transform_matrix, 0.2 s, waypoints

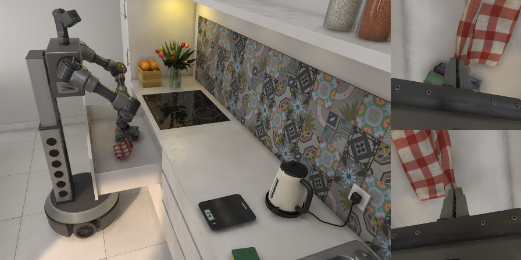R 393 -54 154, 22 24 -95, 97 -3 22, 3. L 396 97 155, 21 -14 -97, -98 2 -22, 3. Base. Camera 202 -1917 1323, 31 81 -50, 94 -32 6
right matrix: -0.029 0.974 0.224 0.393 0.971 -0.026 0.237 -0.054 0.237 0.224 -0.945 0.154; gripper: 0.003
left matrix: -0.051 -0.975 0.214 0.396 -0.989 0.020 -0.144 0.097 0.136 -0.220 -0.966 0.155; gripper: 0.003
base: 0.000 0.000 0.000

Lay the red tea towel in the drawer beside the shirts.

right matrix: -0.051 0.969 0.242 0.413 0.970 -0.010 0.244 -0.054 0.238 0.248 -0.939 0.140; gripper: 0.000
left matrix: -0.038 -0.967 0.252 0.414 -0.991 0.004 -0.136 0.098 0.130 -0.255 -0.958 0.140; gripper: 0.000
